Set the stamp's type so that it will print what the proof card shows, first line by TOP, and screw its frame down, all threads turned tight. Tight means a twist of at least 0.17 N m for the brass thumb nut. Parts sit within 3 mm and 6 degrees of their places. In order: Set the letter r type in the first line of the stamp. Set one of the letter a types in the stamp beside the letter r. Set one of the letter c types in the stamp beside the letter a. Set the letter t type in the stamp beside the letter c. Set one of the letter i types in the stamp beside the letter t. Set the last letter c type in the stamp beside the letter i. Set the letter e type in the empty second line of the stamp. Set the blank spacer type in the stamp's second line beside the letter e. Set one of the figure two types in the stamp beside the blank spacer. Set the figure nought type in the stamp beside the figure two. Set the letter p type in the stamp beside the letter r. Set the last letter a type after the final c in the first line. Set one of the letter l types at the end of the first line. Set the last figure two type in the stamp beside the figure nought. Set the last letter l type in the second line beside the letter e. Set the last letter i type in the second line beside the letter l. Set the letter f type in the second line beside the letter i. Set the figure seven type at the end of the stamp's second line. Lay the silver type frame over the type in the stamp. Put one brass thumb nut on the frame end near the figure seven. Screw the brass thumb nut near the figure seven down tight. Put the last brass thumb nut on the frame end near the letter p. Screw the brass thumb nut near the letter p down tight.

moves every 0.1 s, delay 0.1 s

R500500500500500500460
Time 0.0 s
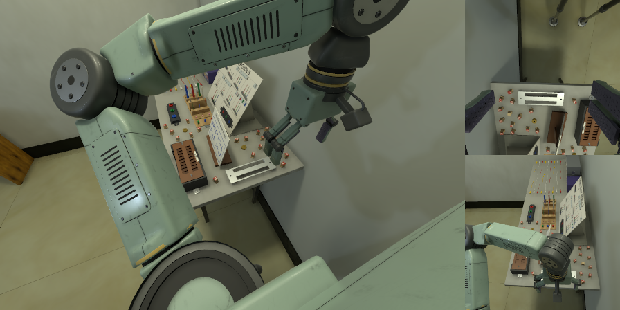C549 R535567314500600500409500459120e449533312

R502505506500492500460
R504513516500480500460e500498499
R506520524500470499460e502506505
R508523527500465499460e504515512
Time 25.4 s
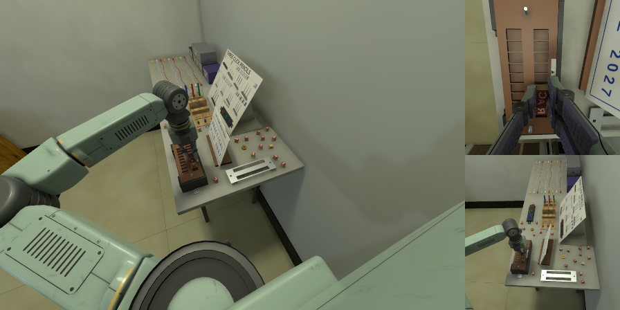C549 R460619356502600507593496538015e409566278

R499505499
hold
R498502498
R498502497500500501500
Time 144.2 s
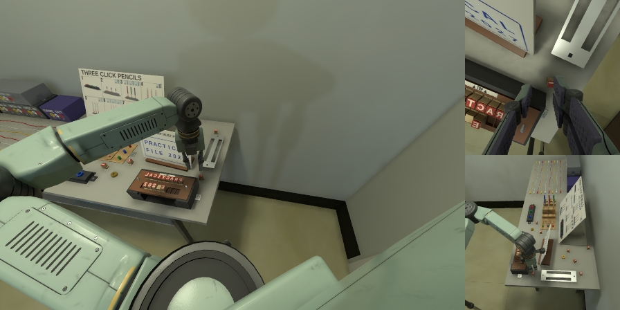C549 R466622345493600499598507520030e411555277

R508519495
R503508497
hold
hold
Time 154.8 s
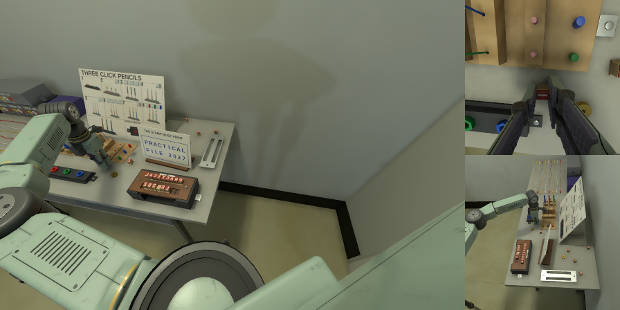C549 R365635358493600501599507487016e407572275

hold
hold
hold
hold
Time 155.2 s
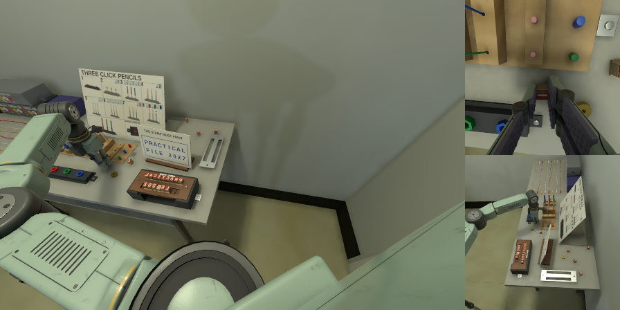C549 R365635358493600501599507487015e407572275

R501489500
R502478500
R501468499
R504466498500502500500
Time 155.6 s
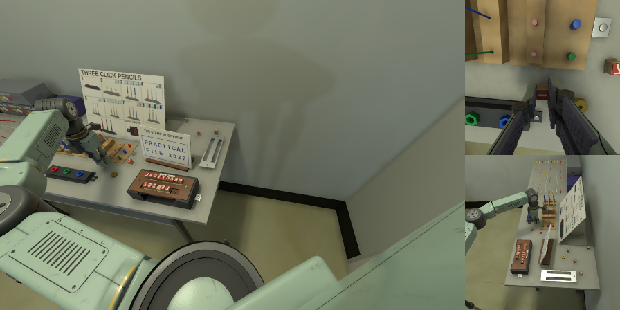C549 R365631358493600501599507487015e407570275

R519465492499510500500
R537469484498520499500
R549480477497527498500
R554491476497530497500
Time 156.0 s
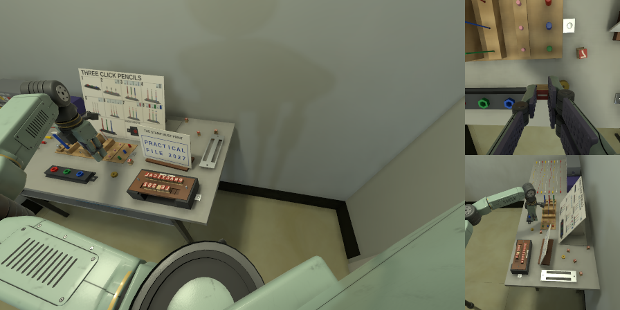C549 R373617355493600501596508472015e406562268

R558496475497532497500
R559495475497533497500
R557495475497532497500e498502476
R558496474498532496500
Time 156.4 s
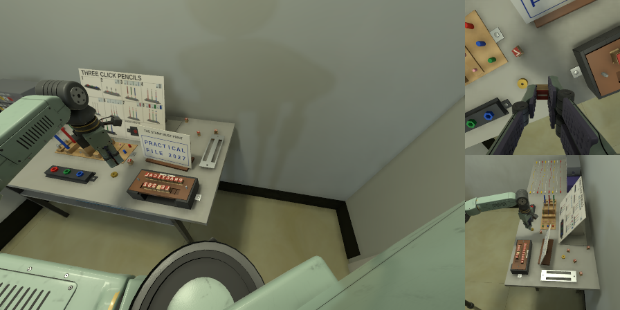C549 R397613344495600501574504433015e405558254

R558496475498532496500
R559495475498533497500
R559495475498533497500
R558496474498532496500
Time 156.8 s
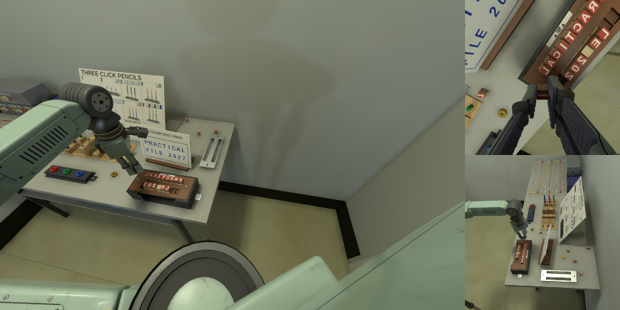C549 R421611334498600500536500407015e404559246

R555499476499531496500
R551503478499528497500
R537510484499520497500
R520516492500511498500
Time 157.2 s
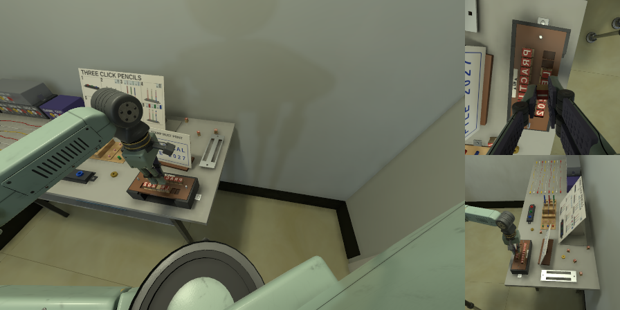C549 R444610323501600498491498400015e404561244

R508513497500505498500
hold
hold
hold
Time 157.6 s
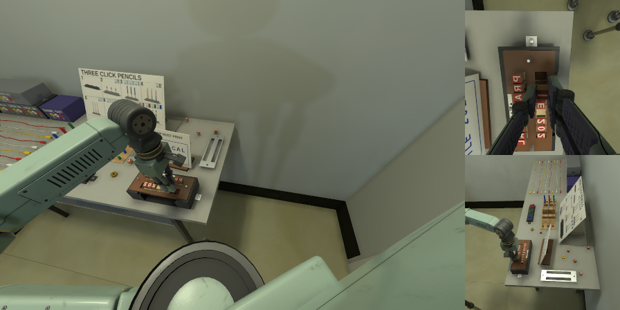C549 R449615321503600498481498402015e404564244

R499506501498500499500
R499512501497500498500
R499514501
R500512501500500499500
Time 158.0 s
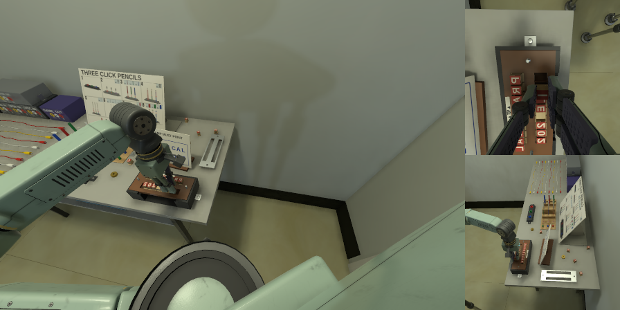C549 R449618321505600495481496402015e403565245

R500508501
R499504501
R499502501
R499501502
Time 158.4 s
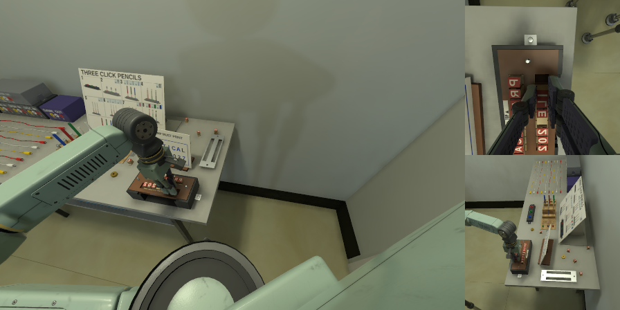C549 R449621322506600495481496402015e403567245

R498501502
R498501502
R499501500501500502500
R500502499503500503500
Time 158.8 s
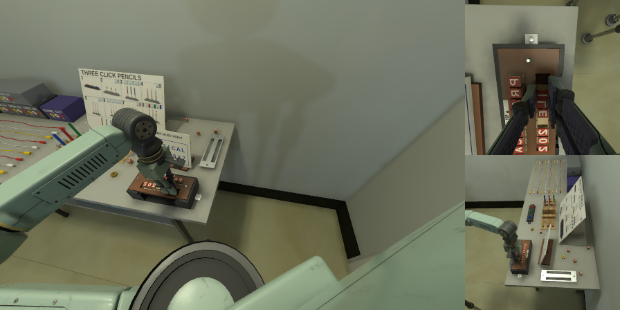C549 R448621322506600495481496402015e403568246

R500503499504500504500
R501503499504500504500
hold
hold
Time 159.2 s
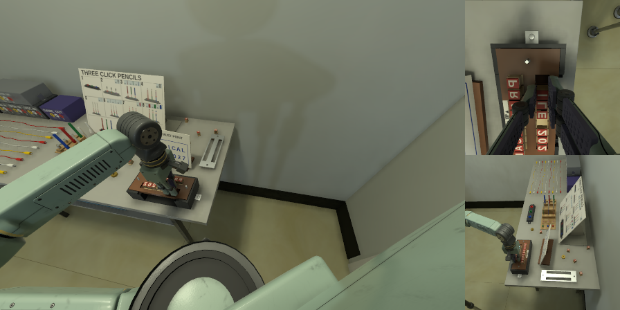C549 R449622322500600500481500402015e403567244

hold
R500500500500500500510
R500500500500500500509
hold
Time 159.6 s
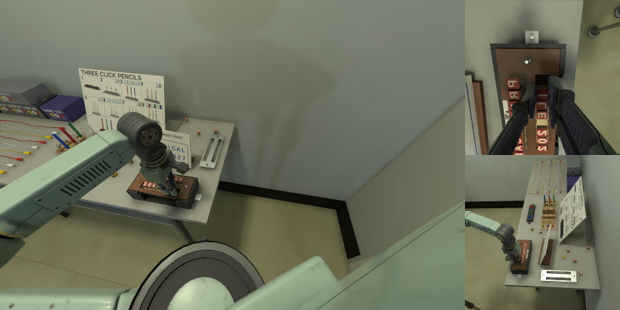C549 R449622322500600500481500402017e403567244

hold
R500495500
R500485500
R504477507500498500506
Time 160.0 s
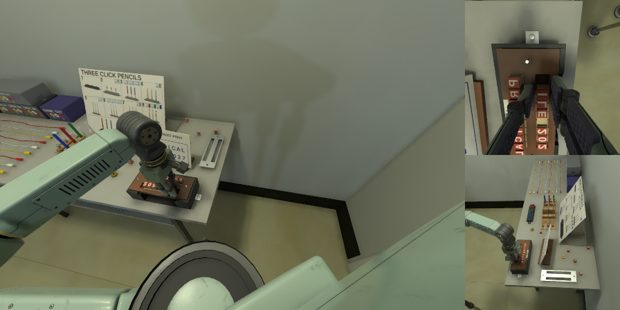C549 R449621322500600500481500402024e403567244

R512474519500494500500
R519471531500492500500
R523468540500490500500
R524472542500488500500
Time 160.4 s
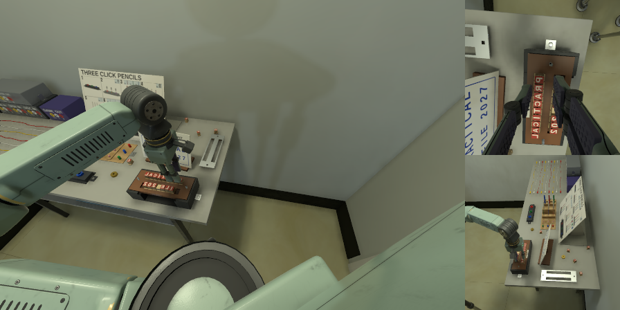C549 R455609331500600500490500400030e405559253

R524482540500487500500
R521493536500488500500
R518500533500489500500
R516505534501490500500
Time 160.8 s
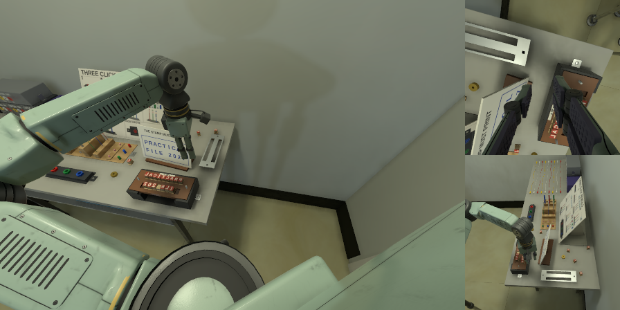C549 R464602348500600499508499400030e411551273

R514507536501490500500
R510508537501490500500
R506510538501491500500
R501513538501492500500
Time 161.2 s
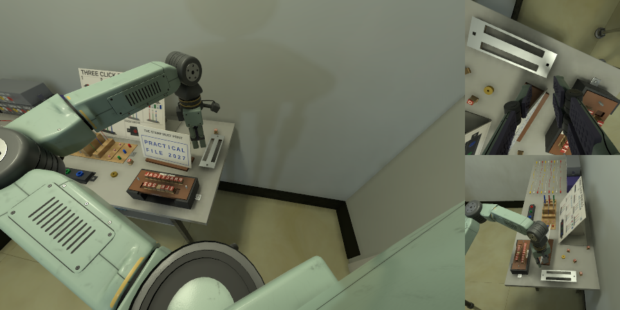C549 R469605363500600500523500403030e417550288

R497516539501493500500
R493518538501494500500
R490518535501495500500
R487520537501496500500
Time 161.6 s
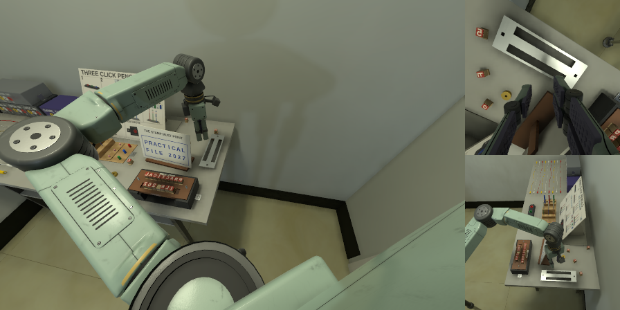C549 R468612379500600499533499405030e423554299

R485524544501496500500
R483527549500496501500
R482528551500496501500
R484524543501497501500
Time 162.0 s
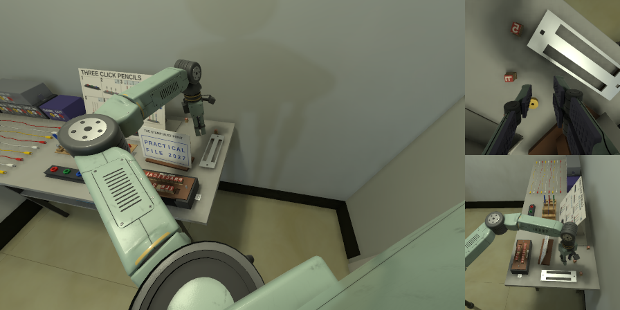C549 R462621398500600499539499408030e432561311

R488518532
R492510520
R496505509
R498502502501500500500
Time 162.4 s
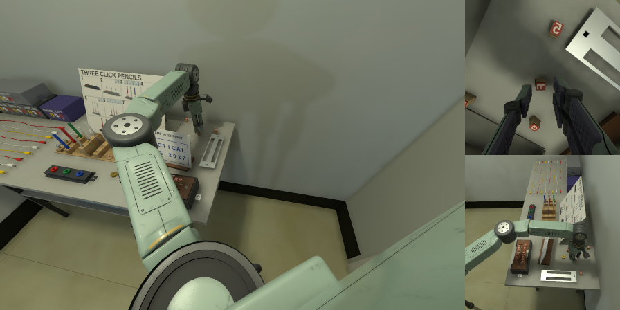C549 R458628410500600499540499409030e442567321

hold
hold
R499507500
R499514500
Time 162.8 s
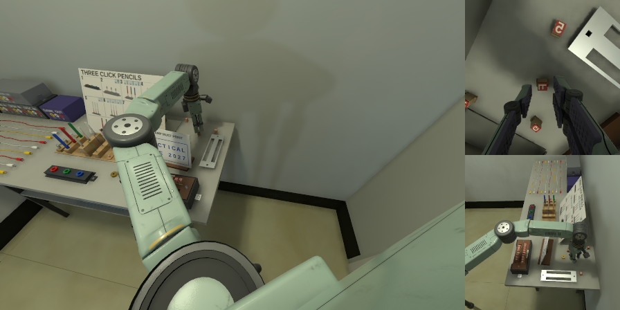C549 R457628410500600500541500409030e442567321

R500517500501500500500
R500514500
R500508499
R500503500
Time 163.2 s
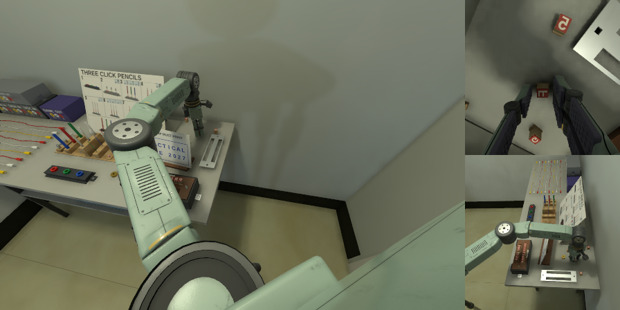C549 R457635410500600501541501409030e441570321

hold
R500500500500500500470
hold
hold
hold
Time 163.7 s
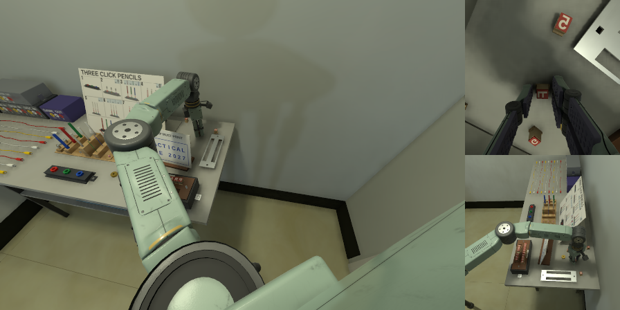C549 R457635410500600501541501409024e441571321

hold
hold
hold
hold
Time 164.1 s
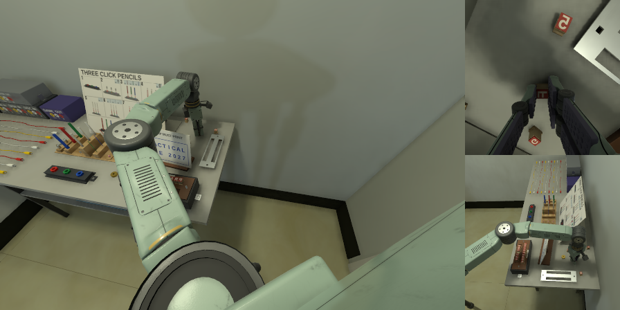C549 R457635410500600501541501409015e441571321

hold
hold
R500489500
R501479498
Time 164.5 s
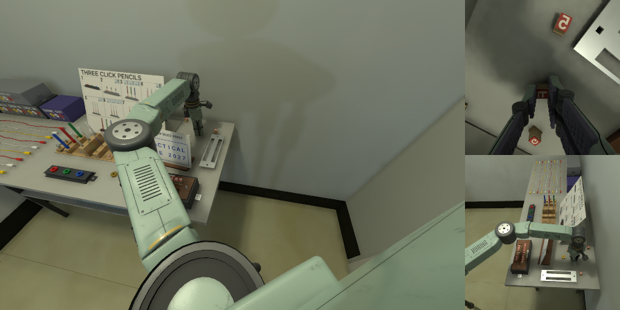C549 R457635410500600501541501409015e441571321

R504473490
R508472479500501500500
R513468467499502500500
R517465458499503499500
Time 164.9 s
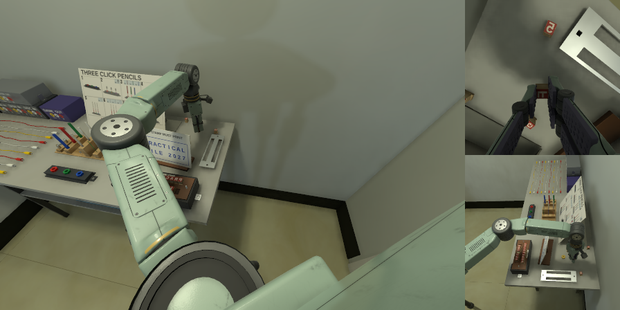C549 R459625406500600501540501408015e437565317

R517468454499503499500
R515473454
R512481459498502499500
R510487463498503499500
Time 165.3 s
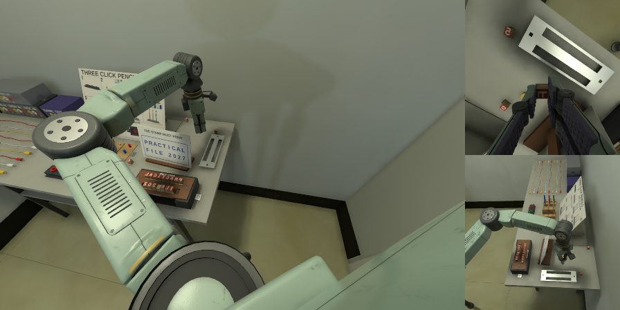C549 R466612388500600502537501407015e427555305

R507489460498507499500
R505488455499511499500
R501489458499514499500
R498491462499516499500
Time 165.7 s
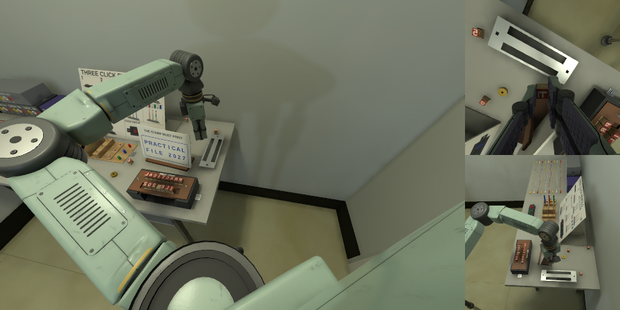C549 R469606370501600501528500404015e420551294

R493491461498518499500
R489490457499518499500
R487491460499515499500
R487495464499511499500
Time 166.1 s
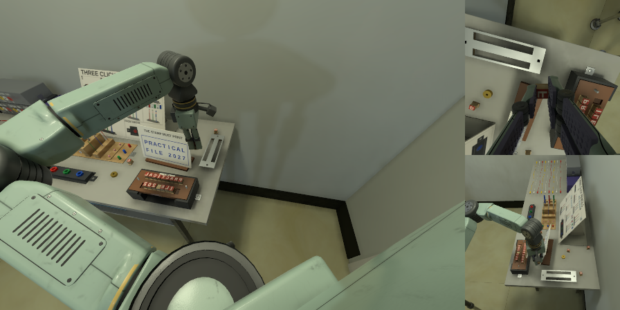C549 R466602353502600500503500400015e413551280

R485504463498509499500
R481513456499508500500
R480522455499507500500
R481529456499506499500
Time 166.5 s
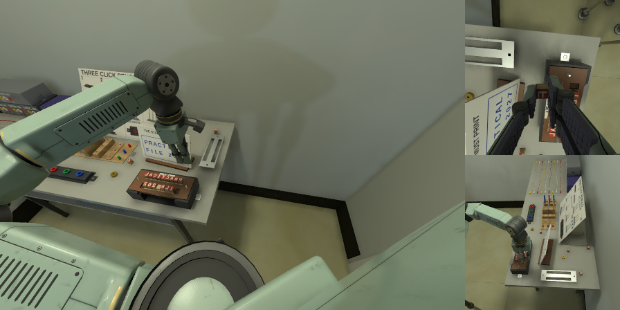C549 R460603336502600499489499401015e407554264

R486526465499504499500
R490519476
R495510488499501500500
hold
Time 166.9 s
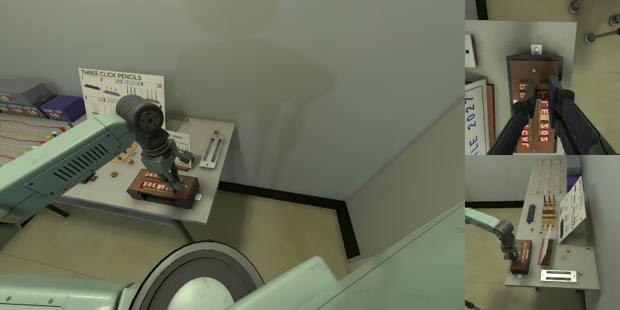C549 R454613321503600498483499402015e404563247

hold
R500500500
R500501500
R499506501499500499500
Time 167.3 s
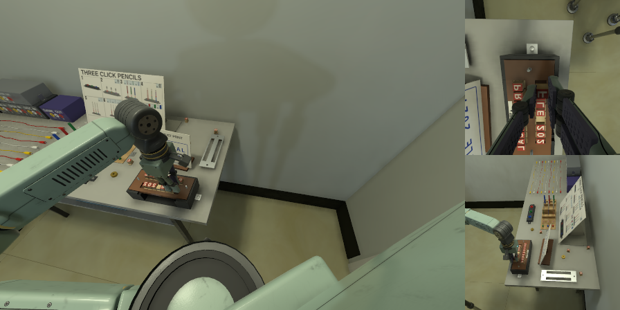C549 R453614320503600498482498402015e404563246

R499511502498500498500
R499513501
R500512501
R500508500
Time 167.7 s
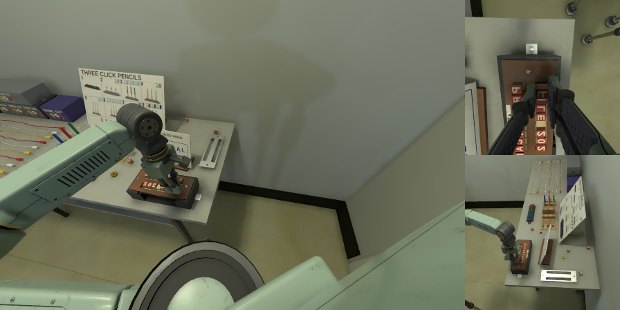C549 R453618321505600496482497402015e403566246

R499505501
R499502502
R499501503
R498501502
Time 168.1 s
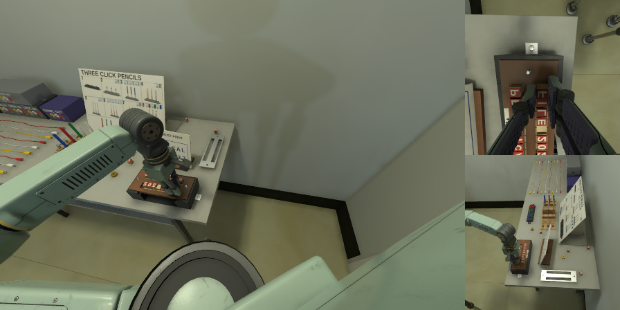C549 R452621321505600496482497402015e403567247

R497501501
R498502501502500501500
R499502500503500504500
R500503499504500505500
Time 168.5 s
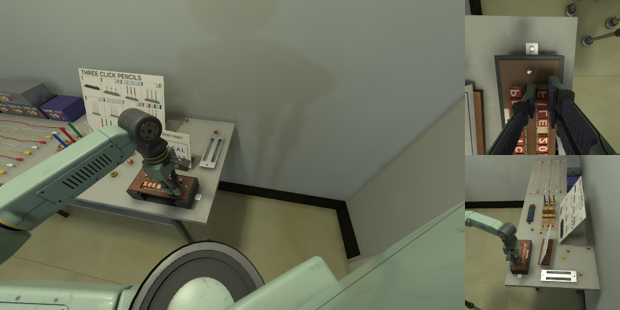C549 R452621322506600496482497402015e403568247

R500503499504500504500
R500502499
R500501500501500501500
hold
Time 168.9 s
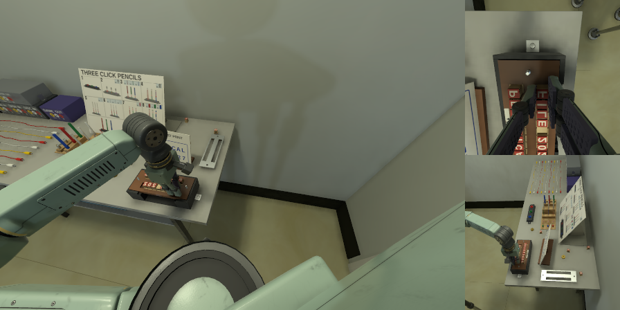C549 R453622321501600501482501402015e403567245

R500500500
R500500500500500500510
R500500500500500500509
hold
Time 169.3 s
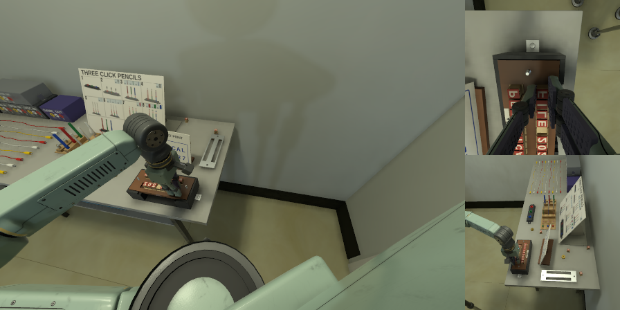C549 R453622321500600501482501402015e403567245

hold
R500498500
R500489500
R498479501500500500506
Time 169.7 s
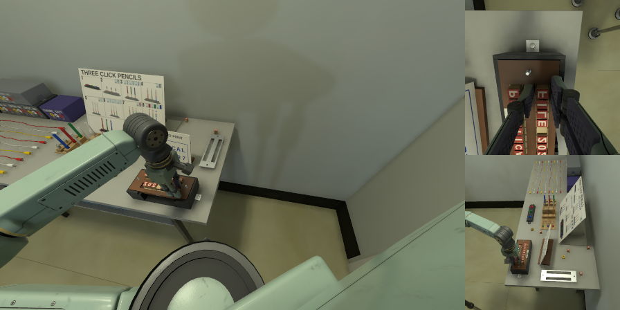C549 R453622321500600501482501402024e403567245

R488475508500499500500
R476477516499498500500
R462488526499497500500
R451498533500497500500
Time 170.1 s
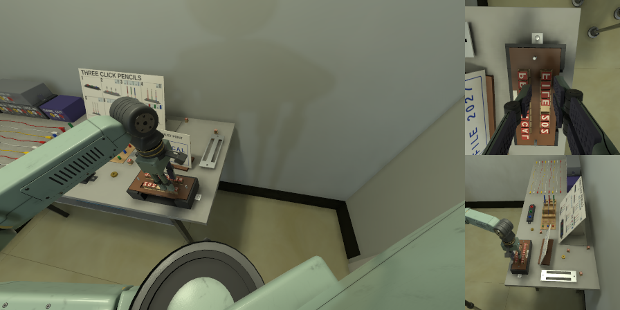C549 R448613324500600501483501401030e404563246

R446505536500497500500
R445505537500496501500
R446505536500496501500
R444505537501496501500
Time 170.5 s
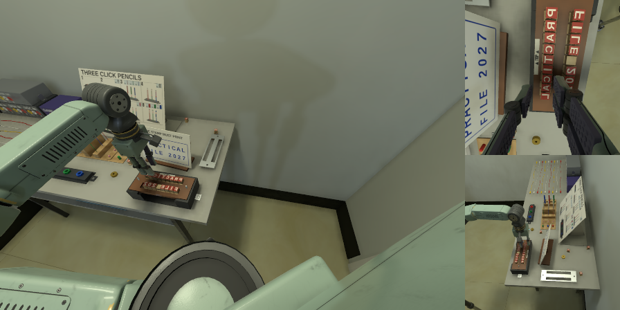C549 R426613339501600500488500401030e404564252

R445507537501497501500
R447510536501497501500
R450518534501496502500
R456527530500497502500
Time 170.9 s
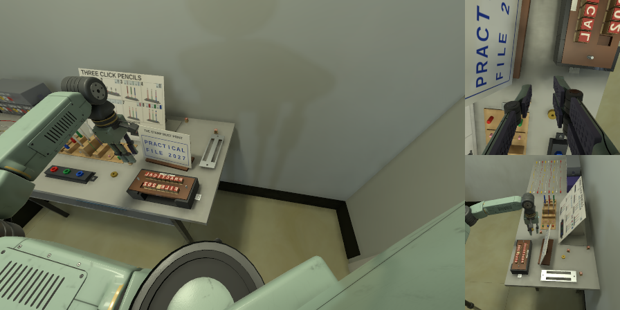C549 R403615354502600500493500400030e405566265

R471530520500498502500
R487527509
R496517502
hold
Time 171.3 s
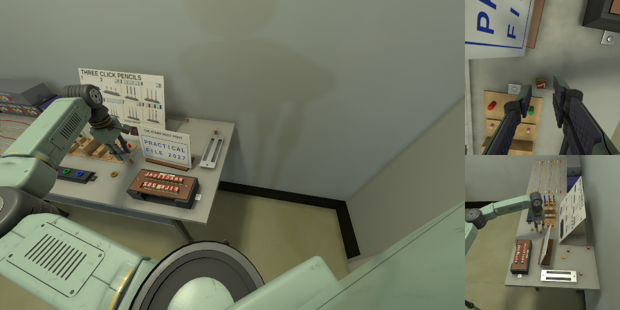C549 R390626363501600499496499400030e407571275

hold
hold
R500507500
R500514500501500500500
